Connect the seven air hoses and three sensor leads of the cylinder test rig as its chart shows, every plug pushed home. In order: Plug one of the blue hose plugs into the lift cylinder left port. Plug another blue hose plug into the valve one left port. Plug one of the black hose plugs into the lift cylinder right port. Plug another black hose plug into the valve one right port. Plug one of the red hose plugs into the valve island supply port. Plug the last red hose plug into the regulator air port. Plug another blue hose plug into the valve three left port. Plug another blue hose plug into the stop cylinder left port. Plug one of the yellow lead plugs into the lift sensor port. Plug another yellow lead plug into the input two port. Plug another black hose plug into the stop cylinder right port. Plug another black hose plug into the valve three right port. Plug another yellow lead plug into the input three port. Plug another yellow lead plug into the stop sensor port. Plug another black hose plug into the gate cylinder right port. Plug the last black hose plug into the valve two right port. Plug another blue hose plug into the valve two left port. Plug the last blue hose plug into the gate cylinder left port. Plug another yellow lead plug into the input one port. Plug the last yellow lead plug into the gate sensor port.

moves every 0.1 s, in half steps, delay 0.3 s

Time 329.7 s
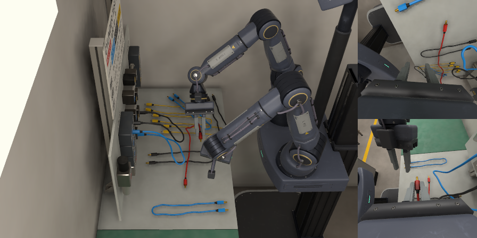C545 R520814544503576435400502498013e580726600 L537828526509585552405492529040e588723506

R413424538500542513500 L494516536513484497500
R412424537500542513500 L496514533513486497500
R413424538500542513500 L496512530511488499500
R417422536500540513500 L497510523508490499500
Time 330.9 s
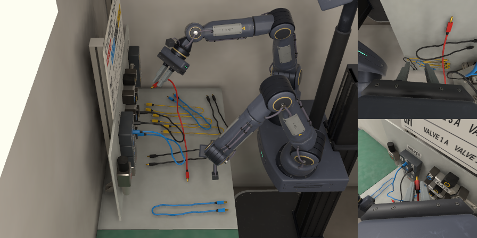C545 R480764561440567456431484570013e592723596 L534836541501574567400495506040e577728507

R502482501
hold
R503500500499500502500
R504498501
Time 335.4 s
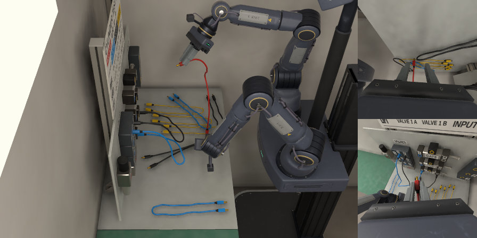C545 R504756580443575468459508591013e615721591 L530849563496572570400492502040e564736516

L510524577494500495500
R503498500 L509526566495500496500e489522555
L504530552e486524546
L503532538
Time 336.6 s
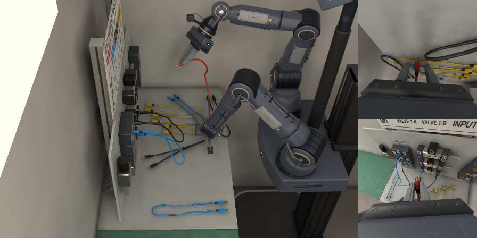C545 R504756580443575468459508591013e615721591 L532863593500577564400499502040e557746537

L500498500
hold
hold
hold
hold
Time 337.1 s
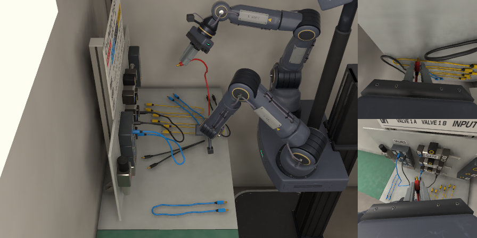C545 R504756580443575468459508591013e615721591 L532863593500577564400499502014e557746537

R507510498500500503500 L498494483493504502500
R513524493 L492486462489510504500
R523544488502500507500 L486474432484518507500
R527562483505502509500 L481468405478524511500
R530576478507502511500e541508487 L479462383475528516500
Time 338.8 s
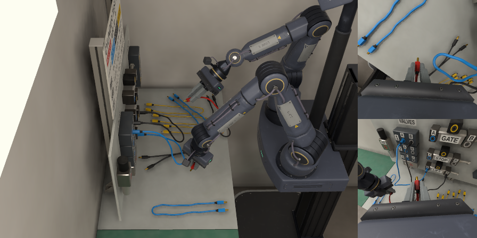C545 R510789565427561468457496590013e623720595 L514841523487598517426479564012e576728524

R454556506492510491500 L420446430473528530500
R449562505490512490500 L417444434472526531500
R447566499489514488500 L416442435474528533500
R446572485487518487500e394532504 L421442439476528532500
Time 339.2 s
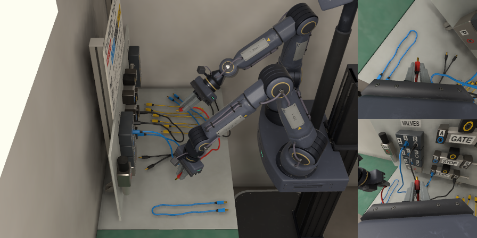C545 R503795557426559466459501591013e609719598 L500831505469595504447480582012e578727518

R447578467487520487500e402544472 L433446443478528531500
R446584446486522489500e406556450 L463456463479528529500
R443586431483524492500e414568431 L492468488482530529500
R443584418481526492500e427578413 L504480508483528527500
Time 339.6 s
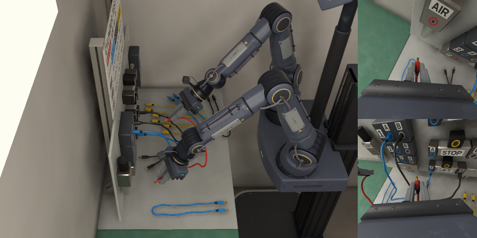C545 R491809557428562469469511595013e587723603 L483820491449586495469487594012e577727511

R445574412481526495500 L497486516484524523500
R451556430487520497500 L473492514489516514500
R458540453491514498500 L453494508492508507500
R469520478497508500500 L455494505
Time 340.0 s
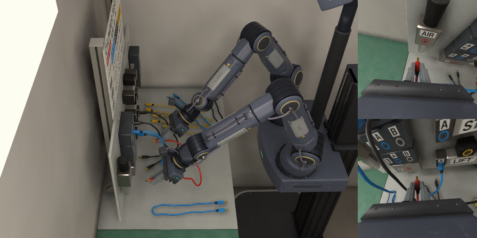C545 R479828543428565475487523596013e570736589 L478813487431572496491496600012e582726500

R483506492 L475496506497502500500
R496498499 L493496502499500502500
R499498502 L499498502
hold
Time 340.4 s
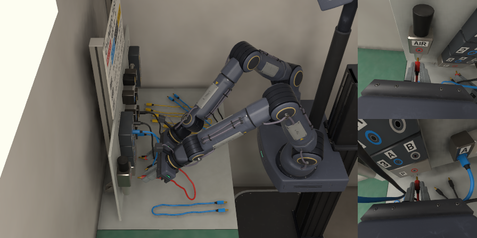C545 R470837532426564479499530595013e562748580 L470812489427568497499502600012e578729498

hold
R502498501
hold
hold
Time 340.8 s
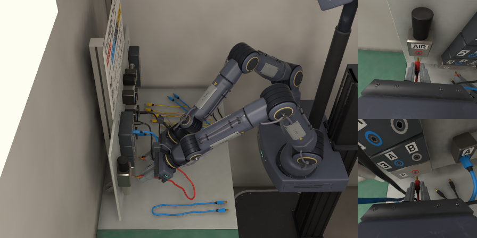C545 R469837532426564479499529596013e561749580 L468812488426567497498503600012e577729499

hold
hold
L503496503
L502496504
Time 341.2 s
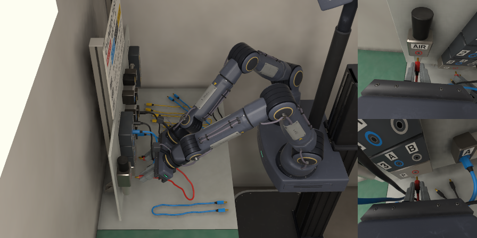C545 R469837532426564479499529596013e561749580 L468812488426567497498503600012e577729499

hold
hold
hold
R502498501 L502496501
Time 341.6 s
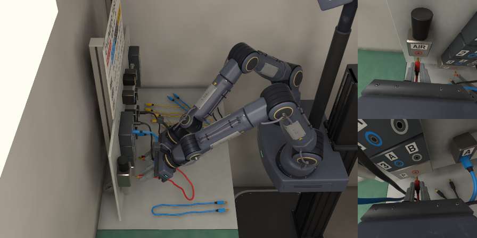C545 R469837532426564479499529596013e561749580 L468812489426567497499503600012e577729499

R500494500 L500492503
R496492499 L497490503498500499500
R492492501501500498500 L495492503
R490496502 L492494504
R490496502 L492496504
R490498500 L492498501
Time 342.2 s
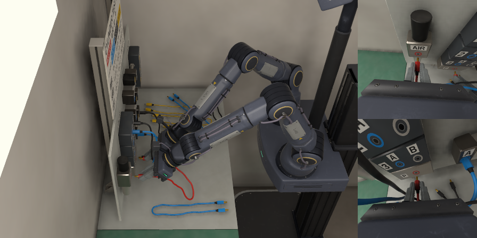C545 R468836531426564479499529596013e560749581 L468811489426568497498503600012e577729500

R490498500 L492498501
R490500502 L492498501
R490498502 L492498504
R489500501 L490498502
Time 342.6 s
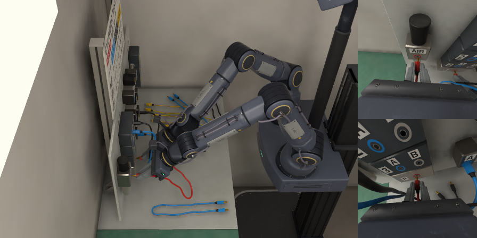C545 R466836531427565480499529596013e558750583 L466811489427568497498503600012e575730501

R486500502 L487496503
R483500502499500502500 L485496503
R483500502 L482498503
R482500501 L483496502
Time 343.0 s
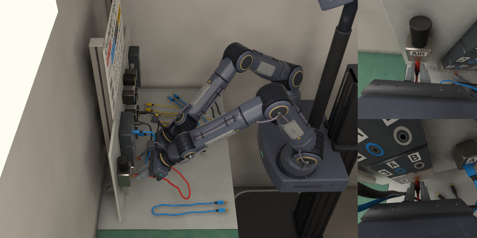C545 R464836531427565480499529596013e556751584 L464811489427568497498503600012e574731501

R479500501 L480496502
R473500501 L478498502
R470500502 L472498503
R473500501 L472498503
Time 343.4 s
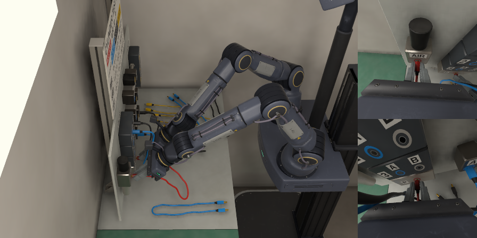C545 R463836531427565480499529596013e555753585 L463811489427569497498503600012e572732502

hold
L478496502
hold
hold
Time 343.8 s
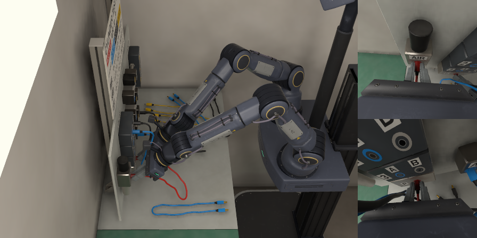C545 R462836531428566479499529596013e553754586 L462811489428569497498503600012e571733502

hold
R486498502 L487496503
R496498502499502504510 L497496503499500504511
R497498503 L499496504
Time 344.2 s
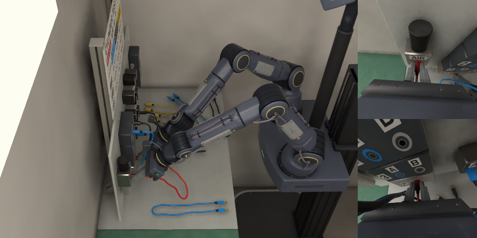C545 R462836531428566479499529596013e553754586 L462811489428569497498503600012e570733502

R497498503
hold
hold
hold
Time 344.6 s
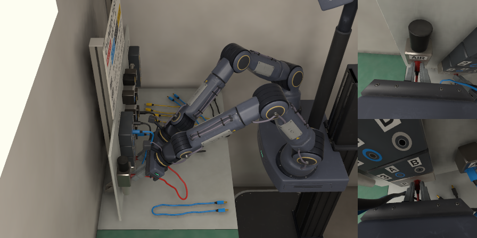C545 R461836531427565480499529596020e554753585 L462811489427569497498503600012e572732502

hold
hold
R506494502 L510490503
R512490504 L525478504503500500500
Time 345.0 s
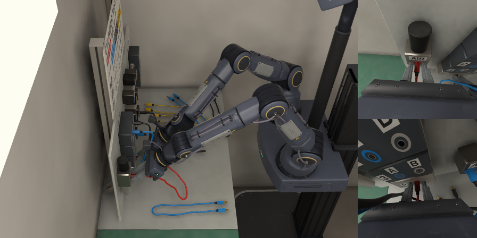C545 R461836531426565480499529596023e554753584 L461811489427568497498503600023e572732502

R522480508 L549462503503502500500
R534472509 L567454503504502498500
R544464512500502500500 L586454505507504495500
R551458513500504500500 L599458508508506491500
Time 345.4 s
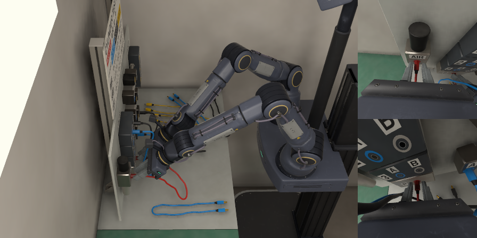C545 R462835532426565480499529596023e556752584 L464808489427568498499502600023e574730501

R558454514500508500500 L603464509510508488500
R564454513501512498500 L600468513511508486500
R568452511501514498500 L577474529513506487500
R570452512501516498500 L544480551513504493500
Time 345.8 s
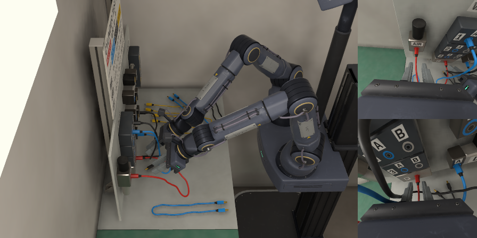C545 R471827534426564481501529596023e563744585 L482799490430571503502498600023e591723498

R570452518500516497500 L511486578513504497500
R568456524500516497500e540466530 L489490594512502502500
R565462534498516496500e537466537 L478494603511502506500e479496529
R562468545497514495500e539466541 L480498605511502509500
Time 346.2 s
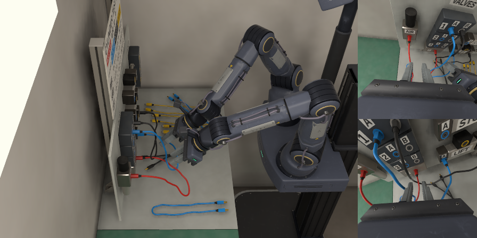C545 R486817536425565489511529595023e574734587 L495794497435575513506488599023e606720494

R559476560495512493500 L483500607512504510500
R556482574493512492500 L485506608511504509500
R553488581493512492500 L485514611511506509500
R552488583493510492500 L487522615510510510500
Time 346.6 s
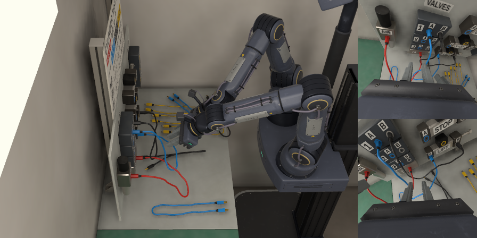C545 R499809543426567495522530593023e582727595 L491794518432571520508480598023e603720499

R548486580492508491500 L485530614509512508500
R546484580492508491500 L486536617509514508500
R543484581493508489500 L487546621508518506500
R540486578498508490500 L494556619506522505500
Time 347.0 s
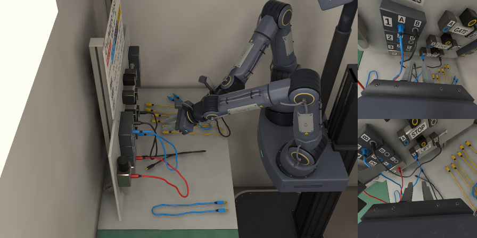C545 R510807559430571497530533589023e591720609 L488797541429564528514474595023e596720505

R534484579503508490500 L497562621503524503500
R529486582509510489500 L500566621502524501500
R522486584514514488500 L502566622499526502500
R515486589520516488500 L503568623499526502500
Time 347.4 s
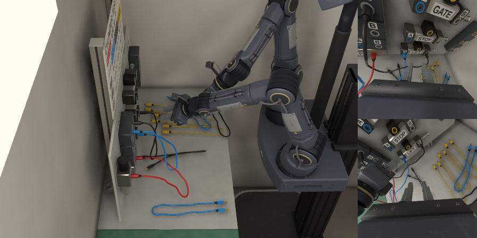C545 R518804576434575498537535586023e600718626 L485808566432561541528470591023e582725510

R508488592526518487500 L506566620495524503500
R503490595530518485500 L513566624492526507500
R499492597531518484500 L521560624491526508500
R499494597531518484500 L525558623490526510500
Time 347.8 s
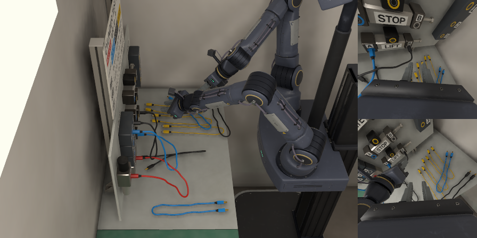C545 R522801594441580512547522585023e606719636 L485823592440561552543471585023e566734519

R502494597528518484500 L527554619487526510500
R505494602527516486500 L529556623486526512500
R508496602523514485500 L528554612486520512500
R510498603521512484500 L526558605486518512500
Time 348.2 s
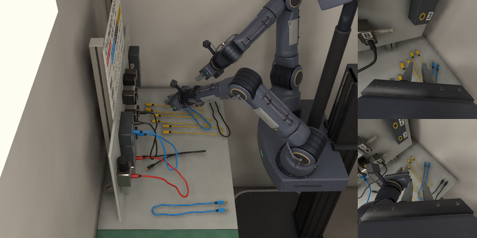C545 R522800614454581537559497581023e605719637 L489836618446562558560480577023e558745537

R509500587520508485500 L514556581485512509500
R508502570517506488500 L506554559485506506500
R508502545511504493500 L504538537489502504500
R506500525507504498500 L501522521495500503500
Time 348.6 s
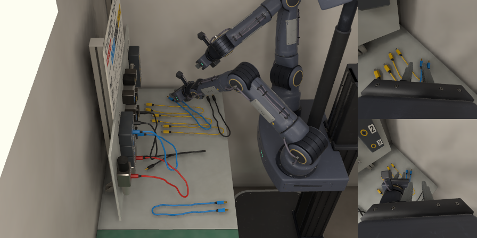C545 R523799636467578553565478573023e605719638 L494848642450564558572493569023e560756560

R505498509 L499508507
R503498503 L500504500499500502500
hold
hold
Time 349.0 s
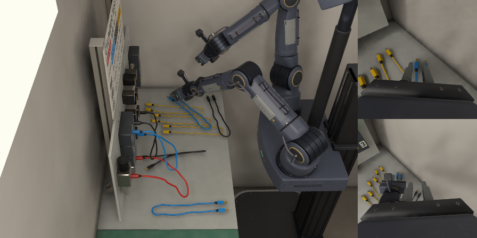C545 R524800645473576559566470569023e604719639 L494856649449567555573499568023e565765573

hold
hold
hold
R502498494 L502498494
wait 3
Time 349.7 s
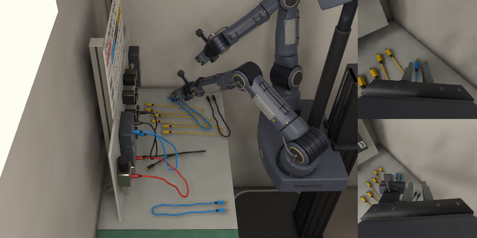C545 R524800646473576560566470569023e604719639 L494856649449567555573500568023e565766574

L497508500498498499500
L493518505497496497500
L490532510495496496500
L487540510495496496500
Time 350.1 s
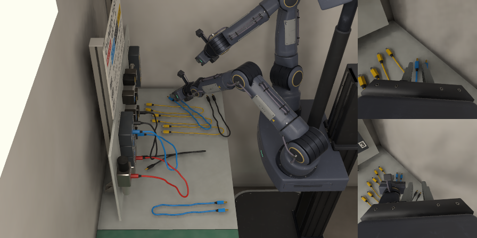C545 R524800645472576560566470569023e604719638 L494856649449567555573500568023e565766573

L488538508
L492524507
L496510502
L501502498
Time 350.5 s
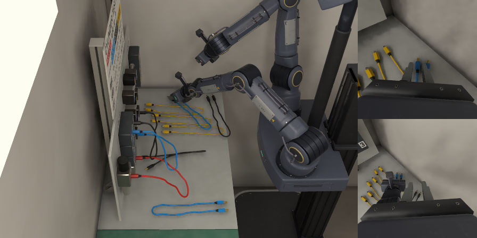C545 R524800645473576559566470569023e604719638 L491863651450570551571500570023e565773578

hold
L503498500500500500477
L501498498
hold
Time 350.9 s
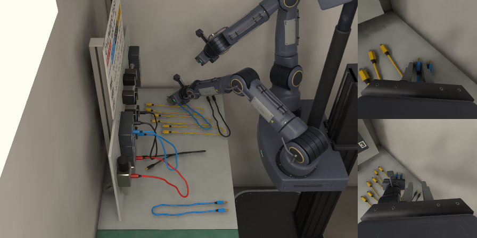C545 R524800645472576560566470569023e604719638 L490866652450570551571500571023e565777579

hold
hold
hold
hold
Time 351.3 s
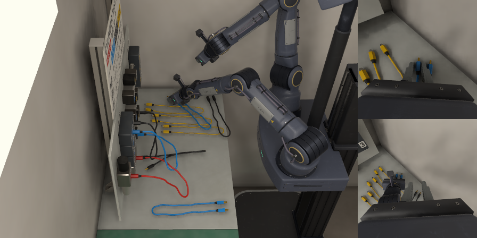C545 R524800645473576560566470569023e604719638 L490866652450570551571500571015e565777579

hold
R503498497500500500504 L501486496
L497476487503498500500
R500502497 L488464467508494496500
R498508499 L478462441512490494500
R491520498499504504500 L469468414515486494500
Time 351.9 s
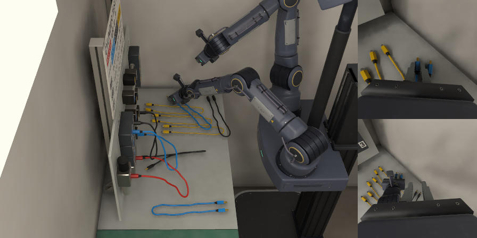C545 R524800645473576559566470569023e604719638 L490865651449570551571500571013e565777579

R484534497498508509500 L466480393516482493500
R476548498497510513500 L466492380516480493500
R470560499497512513500 L467500378514482496500
R467570499496514515500 L474508392511484499500
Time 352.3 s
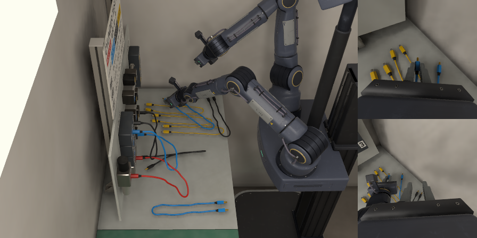C545 R522803645472575560568472568027e602719637 L485859638448567552564491576013e559768568

R463578501496516517500 L478512406507486501500
R459584500495516519500 L487510433504490501500
R458586502495516519500 L493506461503494500500
R459584506495516519500 L497502485
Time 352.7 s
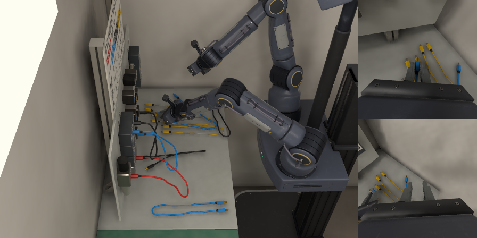C545 R515817645471574561577480561027e591721629 L478859614443564551553482582013e548764546

R463580511495514516500 L499500494
R469576516496512515500
R474576520496508512500
R479568519500504510500
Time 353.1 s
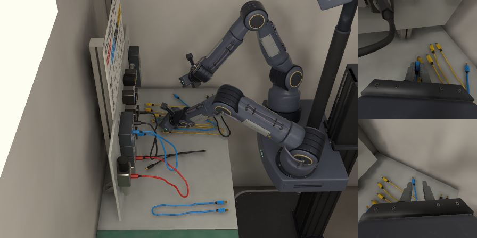C545 R506835647469572562585492552027e572728618 L476861607441563550550480584013e545764538

R484562520502502507500
R488544511505502504500
R495528506503502503500
R497510500
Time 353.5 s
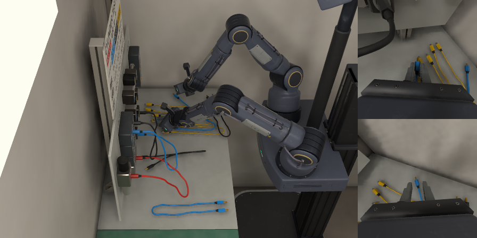C545 R501851651467570563588500547027e558739611 L476861607441563550550480584013e545764538

R500502500
hold
hold
R500508503
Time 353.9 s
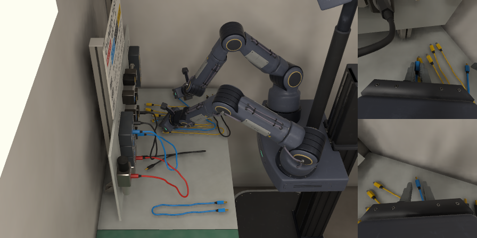C545 R499856652466569564589500546027e553745608 L476861607441563550550480584013e545764538

R498518509500498500500
R495532516
R492540519500498500500
R495536516500498500500e475536490
R497524510e483526492
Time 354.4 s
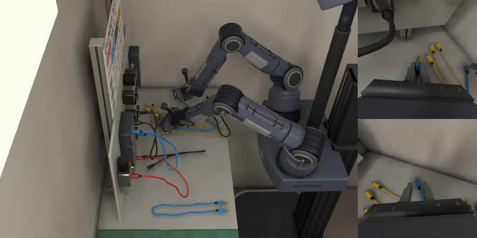C545 R499858653466569564589500547027e551747608 L476861607441563550550480584013e545764538

R499510504
hold
hold
R501498498500500500473
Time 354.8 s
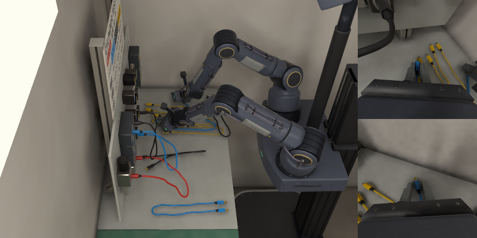C545 R497866657466569564588500548027e546753607 L476861607441563550550480584013e545764538

hold
hold
hold
hold
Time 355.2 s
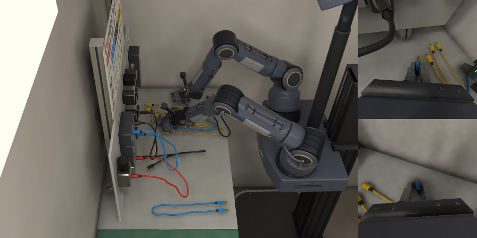C545 R497866657466569564588500548027e546754607 L476861607441563550550480584013e545764538

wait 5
R502498501
hold
hold
hold
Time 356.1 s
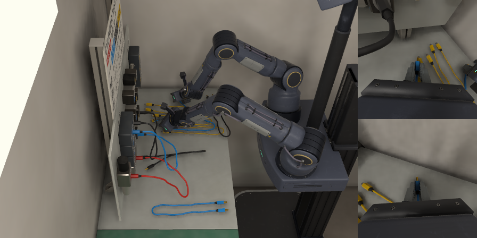C545 R497866657466569564588500548013e546754607 L476861607441563550550480584013e545764538

R504492498 L511492499
R503484497 L522484498
R502472494500498500500 L551480497
R501462493500496500500 L578482499e523460503
R500454484497490500500 L602488497e528458507
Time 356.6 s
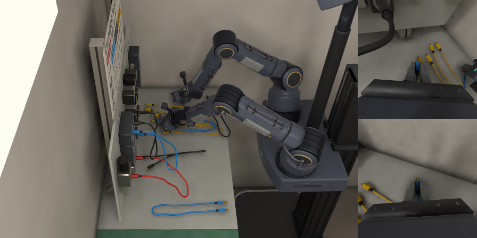C545 R497866657466569564588500548013e546754607 L477860607441563550550480584013e545764538

R499450476496486499500 L613492493498500499500e531458507
R495450465494482498500 L612488479e531458499
R492452453495478496500 L603480465498500496500
R491454441496476499500 L582470443499498492500
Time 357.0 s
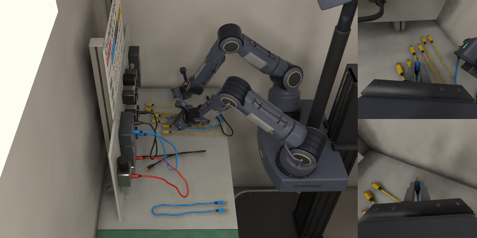C545 R496858655463570561585501552013e551747608 L494857606441563550550480584013e550756539

R491456434497476500500 L568460421499496489500
R491456428497476500500 L560452410497494487500
R491454426497478500500 L557450410496490489500
R491456428499478502500 L544452417496488492500
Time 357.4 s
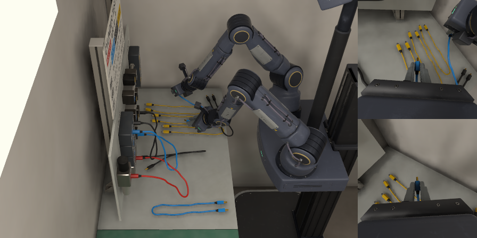C545 R495848645455572552576501565013e559738610 L514852597443566549549479585013e557745536

R491458428497478503500 L530454419498486496500
R489460424496478502500 L513454413498484499500
R487460423496478502500 L502456412500484500500
R486462425497476503500 L497458411499484502500
